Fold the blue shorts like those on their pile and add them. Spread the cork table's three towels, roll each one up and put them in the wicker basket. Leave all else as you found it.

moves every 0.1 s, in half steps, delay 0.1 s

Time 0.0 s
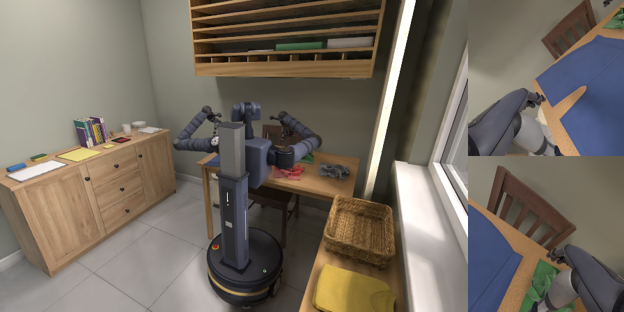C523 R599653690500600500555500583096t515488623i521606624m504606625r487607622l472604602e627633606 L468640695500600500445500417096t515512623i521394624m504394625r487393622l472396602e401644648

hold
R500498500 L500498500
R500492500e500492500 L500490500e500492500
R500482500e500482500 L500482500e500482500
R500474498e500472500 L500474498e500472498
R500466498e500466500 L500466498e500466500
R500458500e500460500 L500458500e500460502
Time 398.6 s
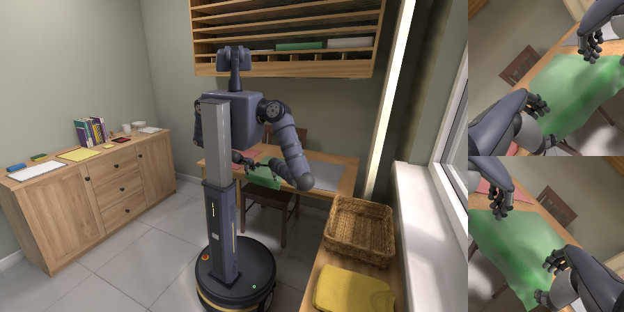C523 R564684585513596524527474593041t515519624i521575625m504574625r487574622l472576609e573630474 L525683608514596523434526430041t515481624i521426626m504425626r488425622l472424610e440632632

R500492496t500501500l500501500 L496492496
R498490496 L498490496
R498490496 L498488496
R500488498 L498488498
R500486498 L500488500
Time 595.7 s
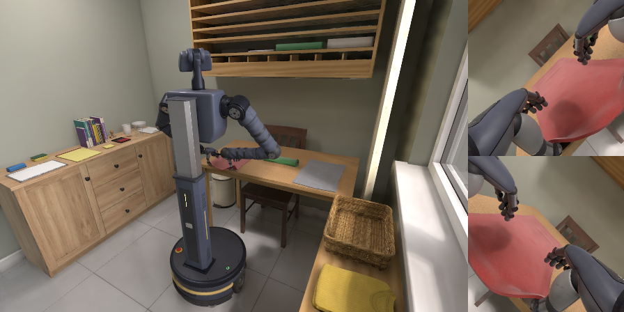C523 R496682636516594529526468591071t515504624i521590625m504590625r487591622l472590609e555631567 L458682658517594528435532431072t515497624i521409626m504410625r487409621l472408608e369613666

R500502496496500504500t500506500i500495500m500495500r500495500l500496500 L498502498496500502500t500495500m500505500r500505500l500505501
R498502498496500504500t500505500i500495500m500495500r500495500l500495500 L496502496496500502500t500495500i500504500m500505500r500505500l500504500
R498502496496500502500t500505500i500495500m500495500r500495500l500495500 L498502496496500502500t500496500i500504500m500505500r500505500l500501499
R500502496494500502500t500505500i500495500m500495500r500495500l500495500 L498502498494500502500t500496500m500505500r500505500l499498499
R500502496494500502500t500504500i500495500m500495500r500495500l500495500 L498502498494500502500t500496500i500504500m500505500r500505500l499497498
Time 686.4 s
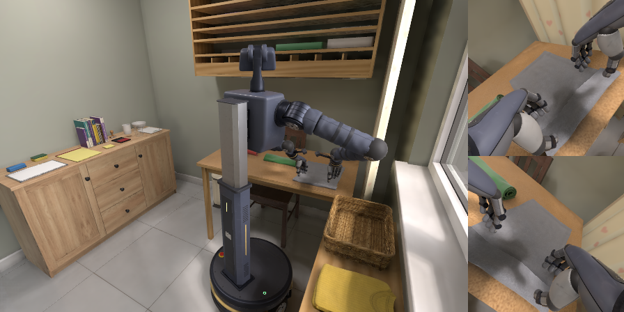C523 R640676564492600499544504590043t515518624i521575626m504575625r488575622l473577609e640594470 L605676583509598484424496435043t515482624i521425625m504424625r487424622l473422610e518634627

hold
hold
R496500492508500502500t500505500i500495500m500496500r500495500l500495500 L499500488506498496500t500496500i500504500m500504500r500505500l500502500
R487498485514498501500t500506500i500494500m500495500l500494500 L499498476510494492500t500495500i500505500m500505500l500503500
R483502479518498499500i500494500m500495500r500495500 L498502470511494489500i500505500m500505500r500506500
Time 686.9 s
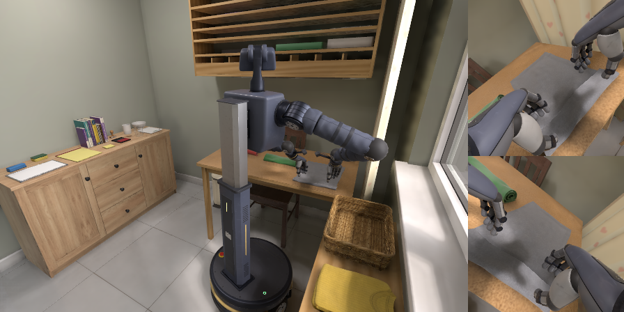C523 R639676563491600503544501590038t515520624i521573626m504573625r488573622l473575609e639593468 L604677582511598486425499434039t515480624i521427625m504426625r487426622l472423610e519635626

R483510481518498499500t500501500i500498500m501500500 L499510472511494489500t500496500i500503500m500504500l500503500
R483524483518496501500t500505499i500496499m500499500 L499522474511494489500t500501500i500501500m501500500l500504500e505512472
R485532485518496501500t500501500i500498500r500499500 L499532476511494489500t500496500i500503500m500501500e505510472
R488532491518496501500t500504499i500497499m500498499 L503532482511494489500t500498500i500501500m500501500
R492530496516496499500t500499500i500501500m500498500 L507528490509494490500t500497500i500502500
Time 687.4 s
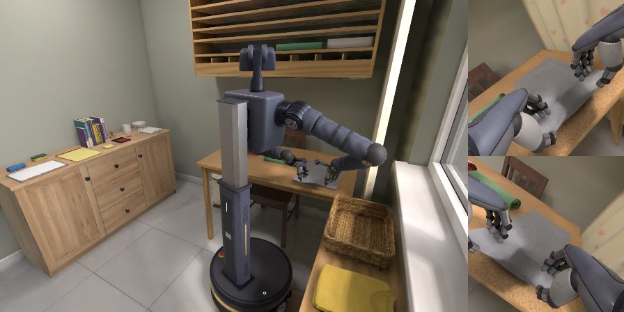C523 R635681559491598519541486590028t515525624i521567625m504570625r488569622l473572609e633595460 L605682575521598498430514430030t515476624i521432625m504430625r487431622l472429610e520638618

R496524500512498499500t500502500i500499500m500499500 L506522496508496492500t500501500i500499500m500499500
R500516504508500498500t500506499i500498500m500499500 L502516502506500496500t500500501m500501500
R502508504t501509498i499496499m500498499 L500510502t500500501m500501500
Rt500497501i500502500m500500501 Lt500499500m500501500
Rm500500501 L500500500
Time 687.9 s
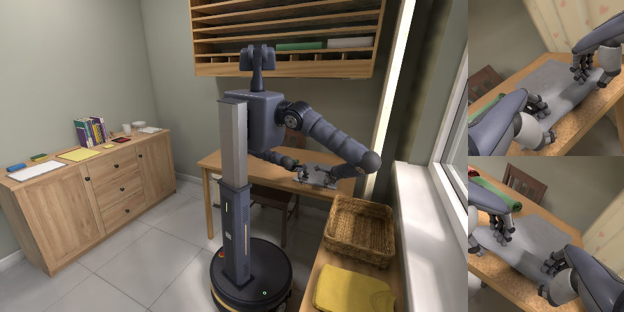C523 R635686560492596527539478589019t516532623i521564624m504568624r488569622l473572609e628602457 L606686575526596504432521430029t515475625i521432625m504432625r487431622l472429610e520640614

Ri500504501
hold
R498500500
R500500502502500498500t500506500i500495500m500494500r500494500l500495500 L500500502504500498500t500495500i500505500m500505500r500506500l500505500
R502500506508500496500 L500500506508500494500
R504500506512500495500t500506500i500494500m500494500r500494500l500495500 L500500506510500494500t500495500i500505500m500505500r500506500l500505499
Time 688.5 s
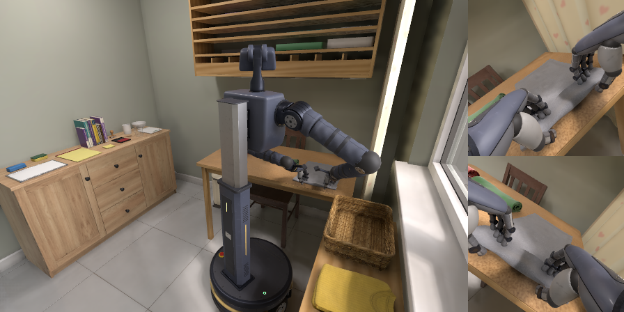C523 R635686560492596528539477589026t515526625i521567626m504567626r488568622l473570609e628602457 L606686575527596505432522430026t515473624i521433625m504433625r487432622l472430610e520640614

R502502504512500493500t500505500i500494500m500494500r500494500l500496500 L500500506512500493500t500496500i500505500m500505500r500506500l500506499
R502500506504500498500t500505500i500494500m500494500r500494500l500496500 L502500506504500498500t500496500i500505500m500505500r500506500l500506500
R504496508488500507500t500505500i500494500m500494500r500494500l500496500 L502498508488500507500t500496500i500506500m500505500r500506500
R508494510477500513500t500506499i500493499m500494499r500494500l500496500 L505496512477498513500t500495500i500506500m500505500r500506500l500505500e501492520
R508496508473500515500t500507499i500492499m500493499r500494500l500496500 L505496512473500515500t499495500i500506500m500505500r500506500l500506500
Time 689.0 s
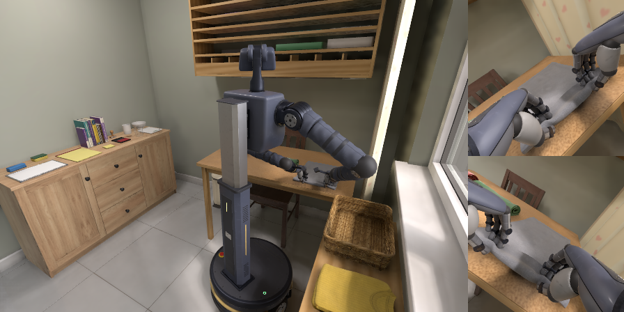C523 R635685561493595531539474588011t515533625i521559626m504557626r488557622l472563609e627604458 L607686577528596507432525431011t516467625i521441626m504441625r487442622l472439609e520640615

R506498504471500515500t499503499i500492499m500494499r500494499l500496500e552454547 L504496510473500517500t499494500i500507500m500506500r500506499
R504498502471500515500i500494500m500494500r500494499l500496500 L500496508473500517500t499492499i500507499m500506499r500506499l500505500
R502498500475500513500i500493498m500494499r500495500l500496500 L500498504477500513500t499490499i500509498m500507499r500506499l500506500
R502498500t500505499i500497499m500499499l500493500 L500500502486500507500t499492499m500507499r500504500l500506500
Rt500511497i499495498m501498498r500498500l500492500 Lt499493498i499504499m500503499
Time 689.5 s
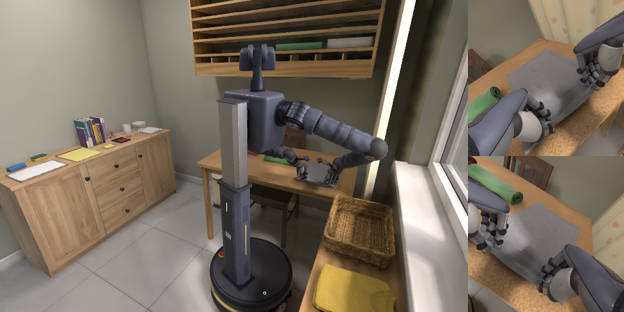C523 R636685562480598507541502591004t515533625i521552626m504550626r487549622l472556609e640593470 L607685578515598483431498428004t516465626i522447626m504446627r487451622l472447609e520638619

Rt501516496i499493498m501497498 Lt500487496i498507498m501504498
Rt501516495i499492497 Lt500482495i498509497m501505497
Lt501480494i499511496m501506497
Ri499491497m500495498 Lm500506497
hold
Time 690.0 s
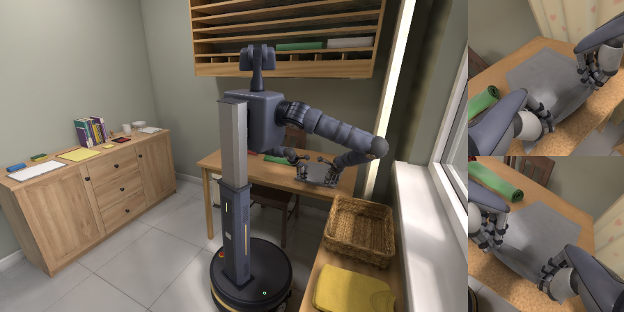C523 R636685562479598505541504591002t516535625i521553626m504551626r487547622l472548609e641592471 L607685578514597481431496428002t516464626i521448626m504447627r487453622l472451609e519638620

hold
hold
R504488502494500504500t500516495 L498490504496500504500
R506478508488500507500 L501478510490500506500
R511472513484500509500 L505472518484500509500
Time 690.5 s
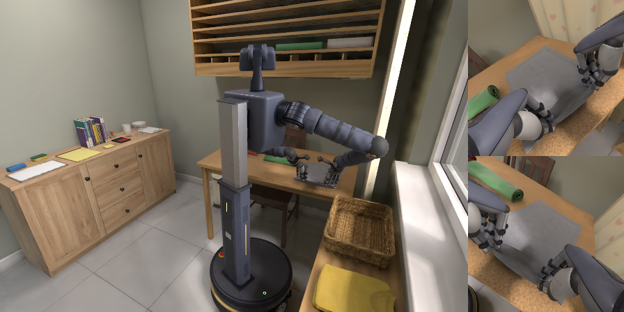C523 R636684562478597504541506591001t516535625i521552626m504551626r487547622l472548609e642591471 L607684578513597480431495428001t516464626i522448626m504447627r487453622l472451609e520637620

R513472517481500511500 L509472522481500511500
R515472519477500511500 L509474524479500513500
R515476519475498513500e523474551 L509476522477500513500e511484525
R515480517475498513500e521478555 L509482522477500513500
R513484515477500513500 L507488520479500513500
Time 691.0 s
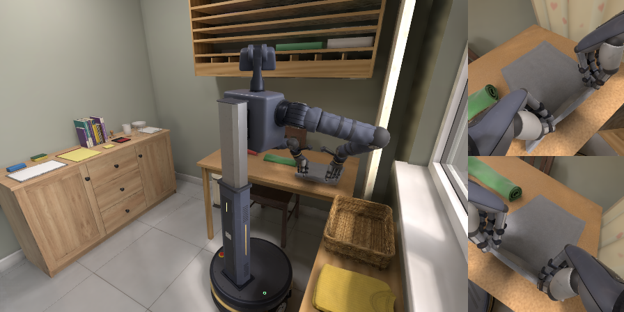C523 R639677566468594486539526588001t516535625i521552626m504550626r487547622l472548609e647584482 L609677582503593463432475431001t516463626i522448626m504447626r487453622l472451609e521634625

L503492514486500509500
R504496502494500502500i499491497 L500496506494500504500
L498500500
hold
hold
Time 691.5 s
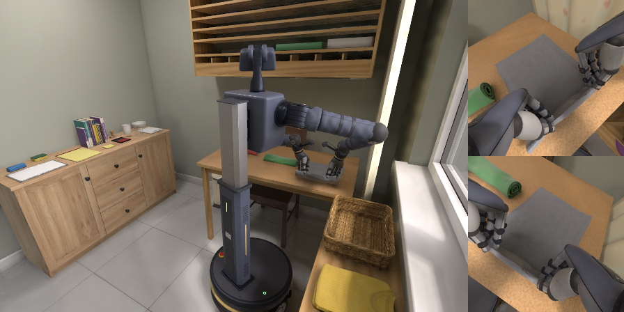C523 R640675568462589476537538585001t516535625i522551626m504550626r487547622l472548609e649583488 L610675584497588453435463434001t516463626i522448626m504447626r487453622l472451609e523633627

hold
Re498506496
Re491524486
Re487536481
Re485538481
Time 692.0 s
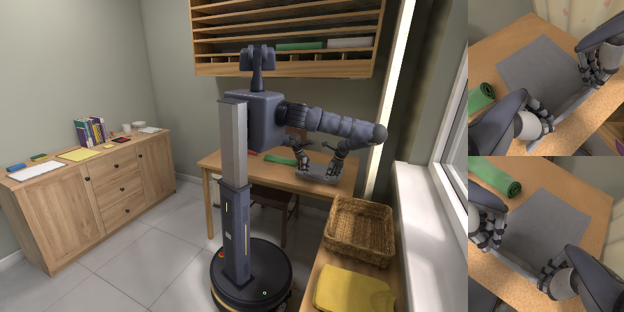C523 R640675568462589476537538585001t516535625i522551626m504550626r487547622l472548609e648585487 L610675584498588453435463434001t516463626i522448626m504447626r487453622l472451609e523633627

Re483538481
Re481540481
Re481540485
Re481538487
Re479540489 L498500502
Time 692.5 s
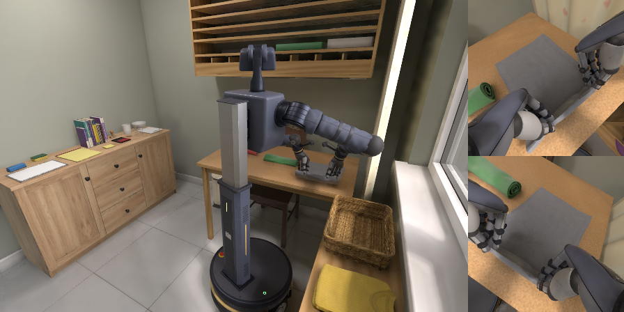C523 R640675568462589476537538585001t516535625i522551626m504550626r487547622l472548609e644596483 L610675584497588453435463434001t516463626i522448626m504447626r487453622l472451609e523633627

Re477540489
Re476542491
Re474542493
Re472542495
hold
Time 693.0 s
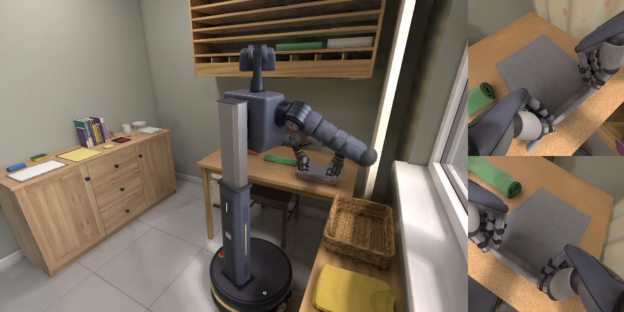C523 R640675568462589476537538585001t516535625i522551626m504550626r487547622l472548609e638607481 L610675584497588453435463434001t516463626i522448626m504447626r487453622l472451609e523633627

hold
hold
R508504504490500504500 L500506508490502506500
R514510507480500509500 L503512512481502513500
R517512513479498511500 L507512520479500513500
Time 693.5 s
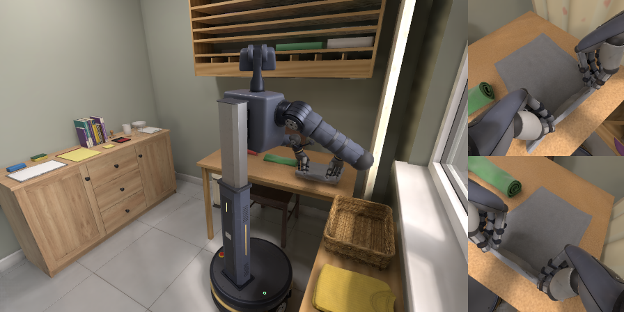C523 R640675568460588474536541584001t516535625i522551626m504550626r487547622l472548609e636610482 L610675584496587450435460436001t516463626i522448626m504448626r487453622l472451609e523633627

R517510517479498511500 L509512522481500513500
R517506517480500509500 L509510524483500511500
R517504519482500507500 L509506524484500509500
R517504519490500504500 L507506524490500506500
R515506517 L507510522498500502500
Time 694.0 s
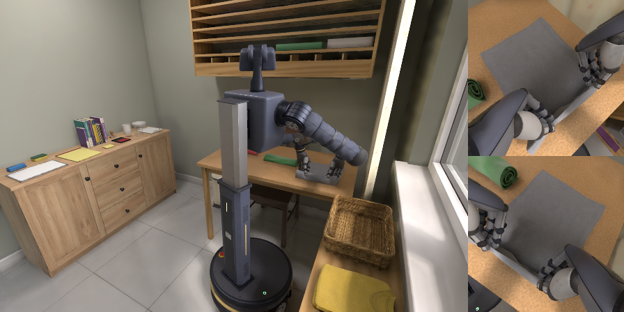C523 R643678572452577459530559575001t516535625i522552626m504550626r487547622l472548609e638612498 L613677588487575436440442445000t516463626i522448626m504448626r487453622l472451609e526631628

R513510513504500496500 L507512520506500498500
R513512511510500492500 L505514516512500495500
R510514505515500489500 L503516512516500491500
R508514504517500489500 L501516510518500491500
R506508500512500491500 L498510506514500493500
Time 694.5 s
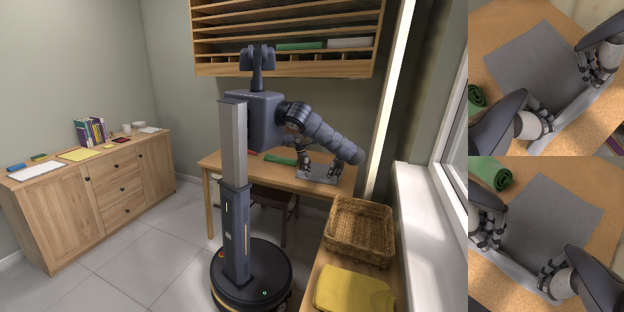C523 R645681576454581463532554578001t516535625i522552626m504550626r487547622l472548609e637613500 L615681592489579440438447442000t516463626i522448626m504448626r487453622l472451609e526631628

hold
hold
hold
R506502502508500496500t500515495i499492497l500501500 L500504506508500498500t500482494i498510497m501505498r500499500l500499500
R508504504514500491500t500507497i499502500m500503499r499508501l498507501 L502506508516500493500t500492496i499501499m500497499r499492501l499494501
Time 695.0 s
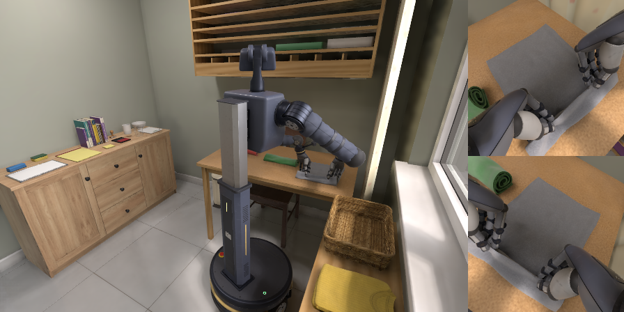C523 R645682577457584467534549580001t516535625i522552626m504551626r487547622l472548609e636614498 L615682593492583444437453439000t516463626i522448626m504448626r487453622l472451609e525631628

R508502504519500489500t499493499i499513501m500513500r499516501l497518502 L502504508519500489500t499507498i499488501m500489499r499484502l498481501
R506500506523500487500t499485499i499521500m500518500r499523501l500524501 L502502508523500487500t499517498i499480500m500477500r500477501l500475500
R502500506525500485500t499482500i500520499m500519500r500516500 L504502506525500487500t500519499i499478499m500483500r500480499l501483499
R502500506523500485500t500489501i500514499r502507498l502509499 L504500504523500487500t500513500m500490500r501488499
R502498506521500487500t500496500i500505499r501506499l502505499 L504498502521502487500t500504500i500494498r501495499l501495499e496500500
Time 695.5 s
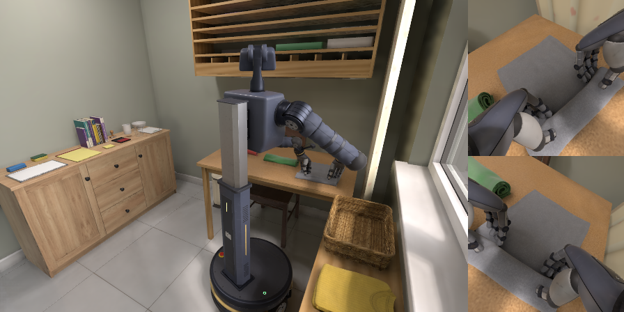C523 R647683579467593483538530588031t515523624i521570626m504568626r486569623l471572610e634615490 L617683596500592460433471432032t515477624i521432627m504428626r487431623l471428610e524632628

R500496504521500489500l501503499 L504496502521500487500
R500492502520500491500 L504492502519500489500
R498486500516500491500 L500486498516500491500
R498480498512500493500 L500480496510500494500
R494478492508500496500 L496478492506500496500
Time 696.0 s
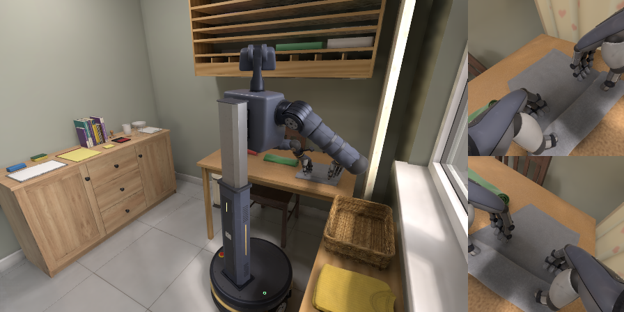C523 R648681581477597501540509591040t515519624i521575625m504574626r487574622l472577609e632616482 L618682597511597478431491428040t515481624i521426625m504426626r488426622l472423609e523633627

R489478487 L491478484504500498500
R489482481502500500500 L489482481504500498500
R493490486502500500500 L493490486
R498496494 L498496494
R498500500
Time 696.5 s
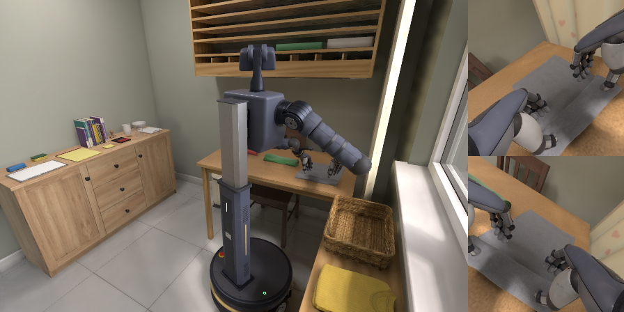C523 R646676577479598505540504591040t515519624i521575625m504574626r487574622l472577609e631613476 L616677594513597482431496428040t515481624i521426625m504426626r488426622l472423609e523633626

hold
hold
hold
R489498489508500496500t500501500m500499500r500496500l500496500 L493498486508500496500t500495500i500504500m500504499r500504500l500504500
R481498477516500491500t500506500i500497500m500498500 L485498475514500491500e497508490
